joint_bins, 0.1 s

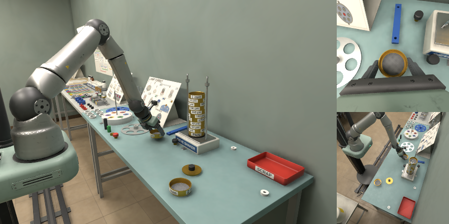R joints -28 48 -11 115 -14 -18 21, 586 184 44, 55 17 -82, 30 -96 0, 79. Torso joints 579. Base. Camera 44 -810 500, 51 81 -29, 84 -54 -3

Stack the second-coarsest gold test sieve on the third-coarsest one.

132 117 130 132 125 135 128 160 128 128 128 128
